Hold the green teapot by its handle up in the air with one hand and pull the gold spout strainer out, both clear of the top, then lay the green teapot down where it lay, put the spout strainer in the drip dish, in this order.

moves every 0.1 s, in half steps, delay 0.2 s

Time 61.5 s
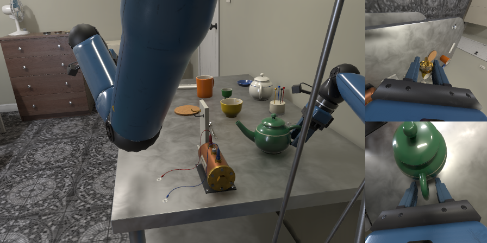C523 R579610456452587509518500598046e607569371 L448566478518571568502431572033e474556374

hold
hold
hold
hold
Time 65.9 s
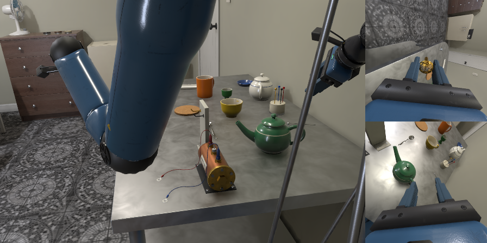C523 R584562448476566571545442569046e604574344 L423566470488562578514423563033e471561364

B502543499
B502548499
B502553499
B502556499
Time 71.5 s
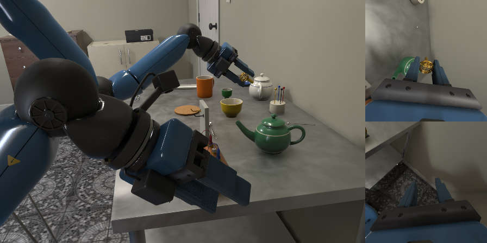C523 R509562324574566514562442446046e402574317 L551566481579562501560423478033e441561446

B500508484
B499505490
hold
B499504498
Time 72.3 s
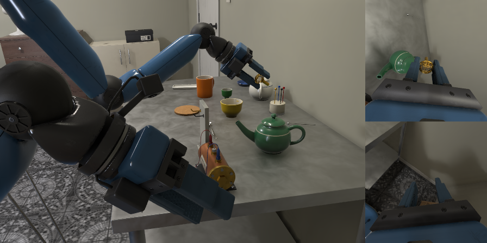C523 R504562320575566509558442442046e398574322 L558566474579562496558423473033e444561448

B492534494
B491539493
B490543492
B489546491
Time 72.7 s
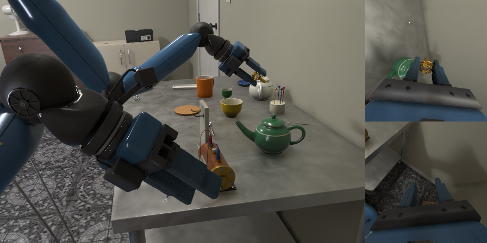C523 R501562333575566507557442441046e395574338 L558566486579562494558423473033e443561464

B489548491
B489550491
B488552491
B488551491
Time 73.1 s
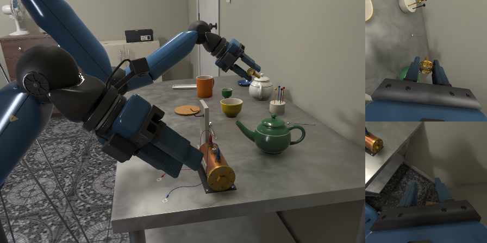C523 R497562349575566505555442440046e391574354 L557566500578562492557423471033e442561478

B489549491
B489547491
B490545492
B491541493
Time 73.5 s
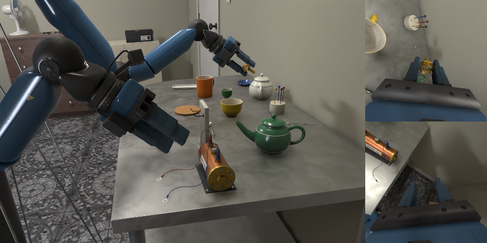C523 R492562371575566503553442438046e386574382 L557566520578561490556423470033e441561504

B492536493
B492531494
B494525496
B496518497
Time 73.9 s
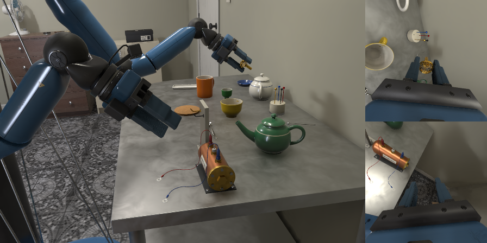C523 R489562386575566501552442437046e383574398 L557566534578562488556423468033e441561519

B497512497
hold
B500502500
hold
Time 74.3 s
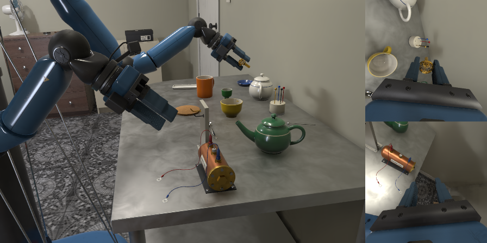C523 R488562393575566500551442437046e383574404 L557566539578562487555423468033e441561525

B499502500
B499503499
B499504499
B499505499
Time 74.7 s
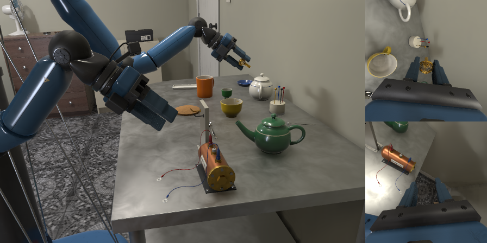C523 R488563393575566501551442436046e382574405 L557566539578562487555423468033e441561525

B499506499
B499506499
B498506499
B498507499
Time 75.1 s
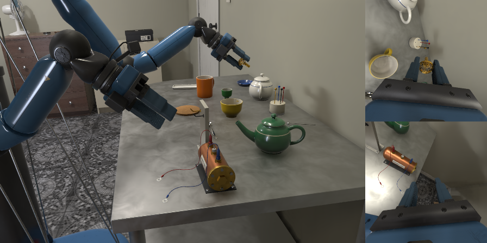C523 R488562395575566500551442436046e382574407 L557566541578562487555423468033e442561528

B498508499
B498509498
B498509498
B498510498
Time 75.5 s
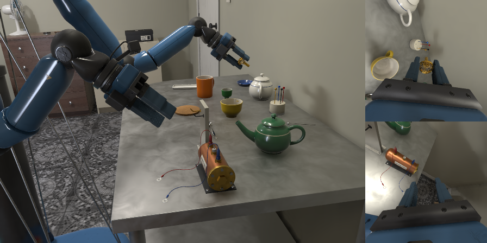C523 R487562397575566500551442436046e382574410 L557566544578562487555423467033e441561530

B498510498
B498510498
B497510499
B497510498
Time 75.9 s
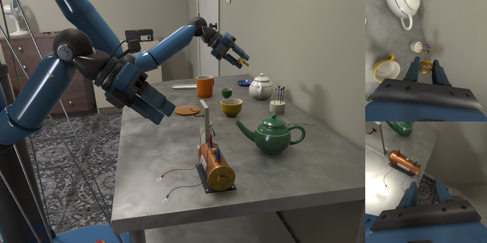C523 R487562401575566500550442436046e381574415 L558566547578562486555423467033e442561535

B498510498
B498510498
B497510498
B497510498
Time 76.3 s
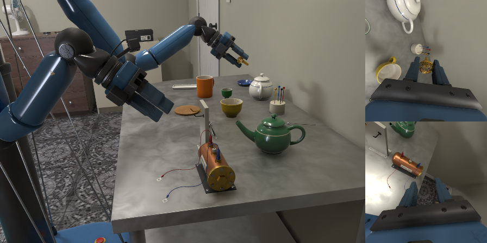C523 R486562405575566499550442436046e381574420 L558566551578562486555423467033e442561539

B498510499
B498509499
B498508498
B498508498
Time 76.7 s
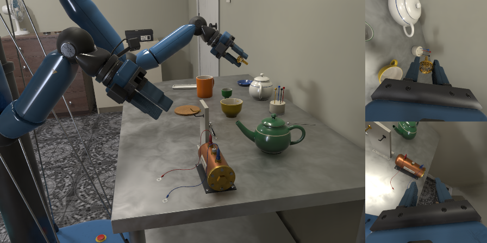C523 R485562409575566499550442435046e380574424 L558566555577562485555423466033e442561543

B498508499
B499507499
B499506499
B499506499
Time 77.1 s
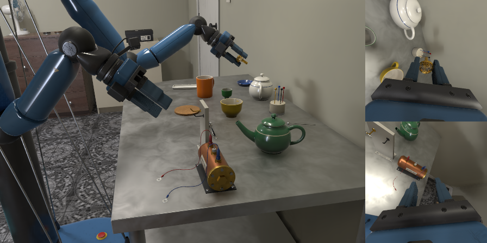C523 R485562412575566499549442435046e380574428 L558566557577562485554423466033e442561546

B498505499
B499504499
B499503499
hold
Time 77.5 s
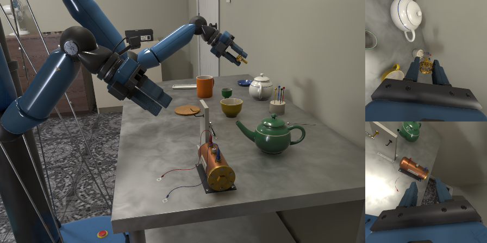C523 R484562415575566498549442435046e379574430 L558566559577562485554423466033e442561548

hold
hold
hold
hold
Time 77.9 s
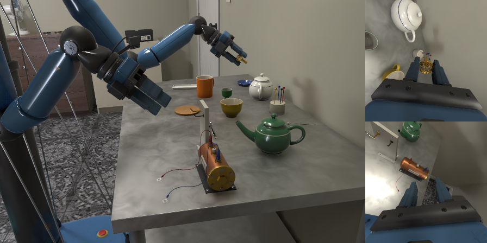C523 R484562415575566498549442435046e379574430 L558566559577562485554423466033e442561549

hold
hold
hold
hold
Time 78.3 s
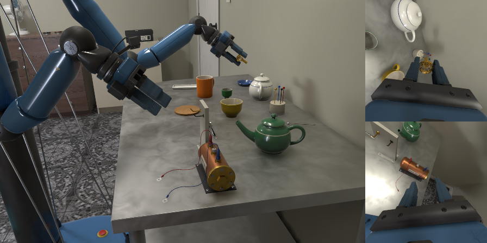C523 R484562415575566498549442435046e379574430 L558566559577562485554423466033e442561549

hold
hold
hold
hold
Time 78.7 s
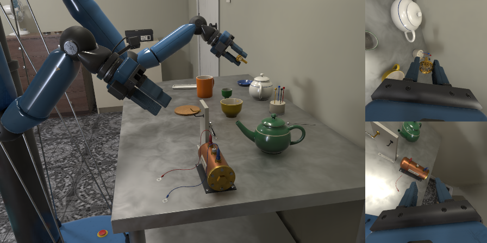C523 R484562415575566498549442435046e379574430 L558566559577562485554423466033e442561549

hold
hold
hold
hold
